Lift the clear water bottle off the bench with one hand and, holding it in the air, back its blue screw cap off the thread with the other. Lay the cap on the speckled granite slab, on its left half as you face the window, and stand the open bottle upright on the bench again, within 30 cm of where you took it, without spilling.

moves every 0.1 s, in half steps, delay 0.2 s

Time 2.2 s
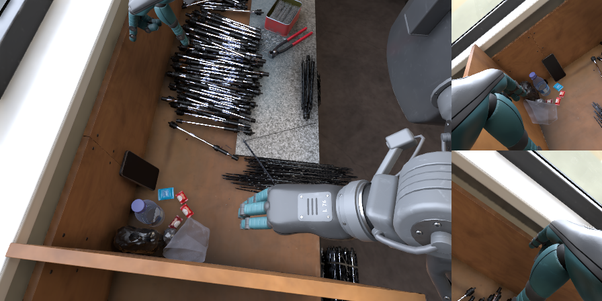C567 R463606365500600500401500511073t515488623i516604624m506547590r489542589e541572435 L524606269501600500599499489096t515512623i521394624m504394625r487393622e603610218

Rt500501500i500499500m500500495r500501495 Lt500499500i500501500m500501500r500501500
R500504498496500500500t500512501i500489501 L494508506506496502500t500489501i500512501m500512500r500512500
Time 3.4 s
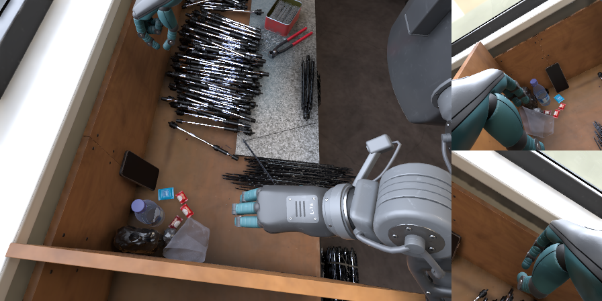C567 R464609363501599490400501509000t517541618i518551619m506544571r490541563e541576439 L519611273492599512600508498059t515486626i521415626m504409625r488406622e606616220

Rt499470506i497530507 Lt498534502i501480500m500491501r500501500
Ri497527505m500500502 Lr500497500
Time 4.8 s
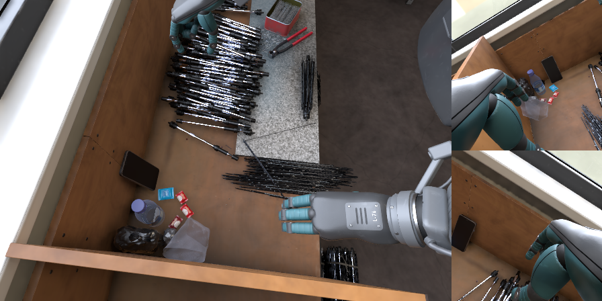C567 R485609361501599490400502509033t515514624i515580626m506543574r490541566e561576437 L540612271493599512600508498078t515500624i521407625m504407625r487406622e627616217

hold
hold
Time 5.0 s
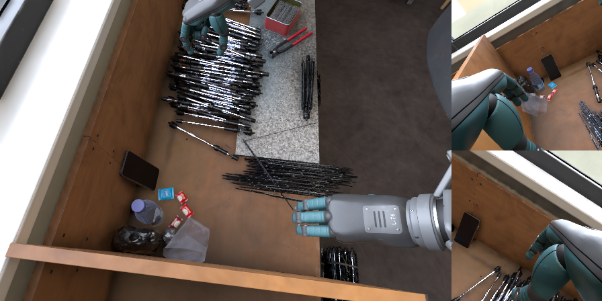C567 R489609360501599490400502509033t515514624i515580626m506543574r490541566e565576436 L544612270493599512600508498078t515500624i521407625m504407625r487406622e630616217

hold
hold
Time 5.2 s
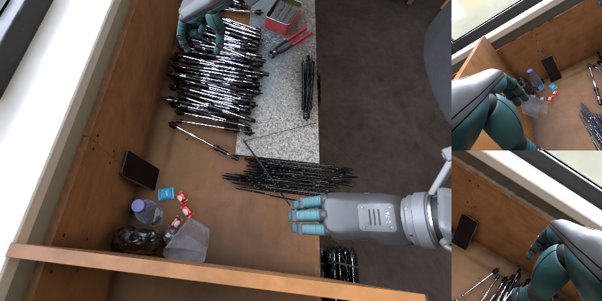C567 R486608361500600490400501509033t515514624i515580626m506543574r490541566e564576437 L541611270492599512600508498078t515500624i521407625m504407625r487406622e629616217

hold
hold
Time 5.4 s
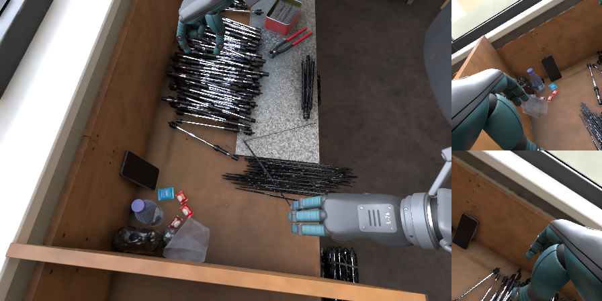C567 R487609360500599490400501509033t515514624i515580626m506543574r490541566e564576437 L542611270493599512600508498078t515500624i521407625m504407625r487406622e629616217

hold
hold
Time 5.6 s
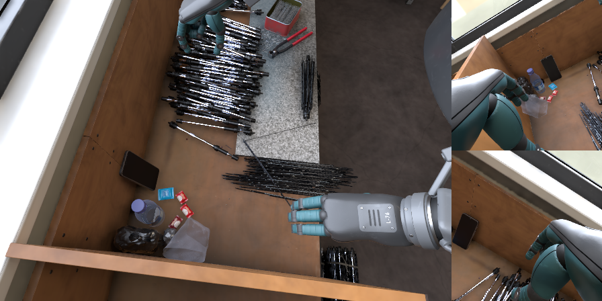C567 R487609360500599490400501509033t515514624i515580626m506543574r490541566e564576437 L542611270492599512600508498078t515500624i521407625m504407625r487406622e629616217

R500504498494498500500 L485506509506498506500
R500510496488498499500 L467514518509494515500
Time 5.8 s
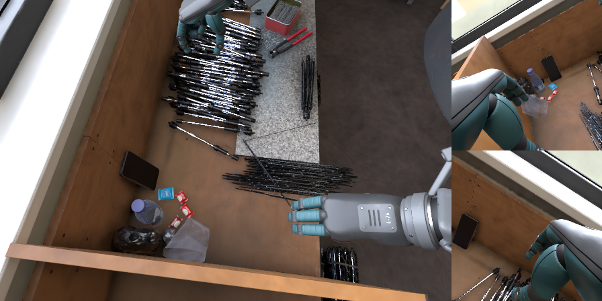C567 R487609360500599490400501509033t515514624i515580626m506543574r490541566e564576437 L542611270493599512600508498078t515500624i521407625m504407625r487406622e629616217

R502518494480496499500 L450524527515490521500
R504520492476496499500 L438528532523484525500
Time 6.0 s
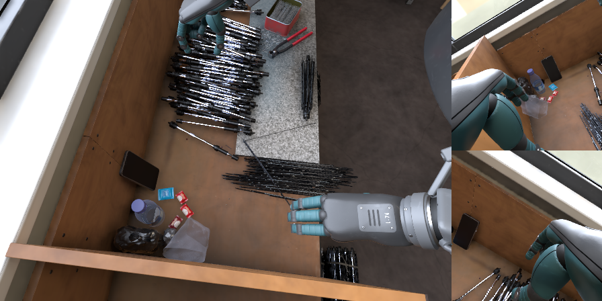C567 R487609360500599488400501509033t515514624i515580626m506543574r490541566e564576437 L541612271491599513600510498078t515500624i521407625m504407625r487406622e630616217

R504522492470494498500 L428532536530478532500
R505522490466492498500 L424534537534470536500
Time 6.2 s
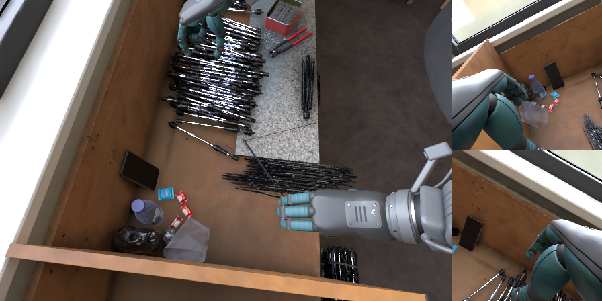C567 R487611359501598482400502507033t515514624i515580626m506543574r490541566e564579439 L535614274483597517599517502078t515500624i521407625m504407625r487406622e630617217

R504520492464492496500 L430534534538464532500
R506516494464494496500 L440530524538462528500
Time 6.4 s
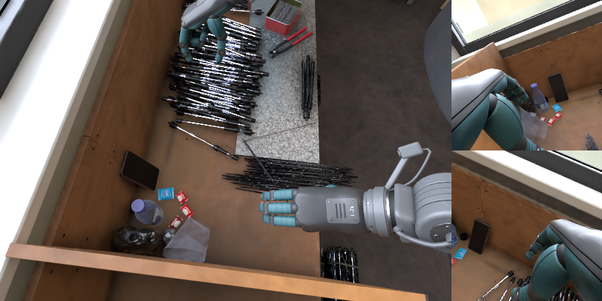C567 R488613358502596472400503505033t515514624i515580626m506543574r490541566e565582443 L527617278471592526596526512078t515500624i521407625m504407625r487406622e630618218

R506512494464494498500 L449530513537458524500
R508510496464492498500 L456534505537454520500
